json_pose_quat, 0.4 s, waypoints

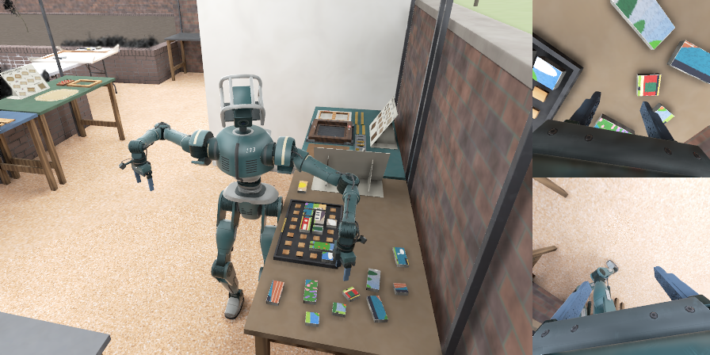R 198 -476 1044, -1 1 -100, -50 -87 0, 110. L 454 524 905, 1 -1 -100, 91 42 1, 70. Base. Camera 1584 477 1983, -84 -20 -50, -22 97 -1
{"right": {"position": [0.198, -0.476, 1.044], "rotation": [0.003, -0.966, 0.258, 0.005], "gripper": 0.110}, "left": {"position": [0.454, 0.524, 0.905], "rotation": [0.008, 0.540, 0.842, 0.002], "gripper": 0.070}, "base": [0.000, 0.000, 0.000]}

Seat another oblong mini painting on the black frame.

{"left": {"position": [0.424, 0.607, 0.906], "rotation": [0.005, 0.235, 0.972, 0.001]}}
